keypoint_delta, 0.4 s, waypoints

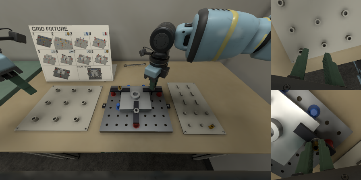R 84 305 301, 0 100 -1, 60 1 80, 12. L -366 225 210, 0 100 0, 86 0 -50, 29. Base. Head 0 48. Camera 384, 0 74 67, 100 0 0

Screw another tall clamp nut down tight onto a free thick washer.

R500503501501500523502500473 L500500501500500499500500499 B500500500 E499500
